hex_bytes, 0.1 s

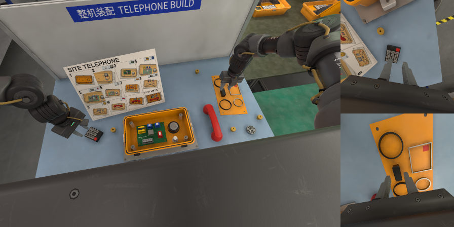R 320 698 515, -1 100 0, 100 1 6, 36. L -395 628 226, 0 100 0, -41 0 -91, 28. Base. Camera 1559, 0 90 45, 100 0 0

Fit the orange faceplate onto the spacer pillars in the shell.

7F47FA83C7F27FE7FEACF800800800800800800BF9800800800
